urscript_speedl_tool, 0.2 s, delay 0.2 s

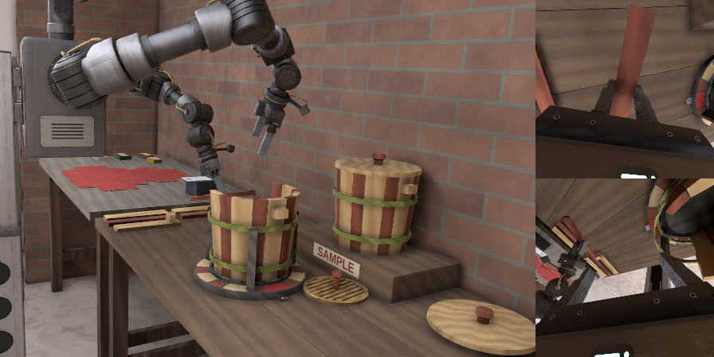R -12 186 1457, -30 92 26, 17 32 -93, 110. L -131 404 1723, 40 91 -10, 15 -17 -97, 32. Base. Camera 1311, 1 20 98, 100 -6 0

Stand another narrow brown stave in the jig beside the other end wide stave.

speedl(in_tool([-0.033, -0.141, 0.049, 0.49, -0.04, -1.02]), a=5) # right
rq_move(1) # right
speedl(in_tool([0.077, 0.196, -0.094, -0.63, 0.67, 0.95]), a=5) # left
rq_move(205) # left
set_base([0.000, 0.000, 0.00])
